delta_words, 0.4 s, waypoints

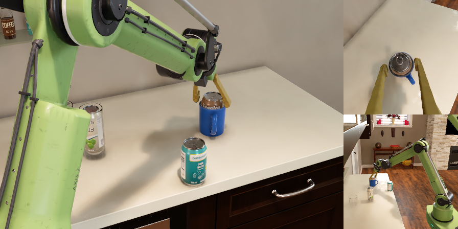R 113 635 1240, 20 85 48, 93 -1 -37, 79. Camera 747, 0 48 88, 100 1 0

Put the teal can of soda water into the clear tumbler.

R left 4 up 35 near 18 tipaway 0 open 11
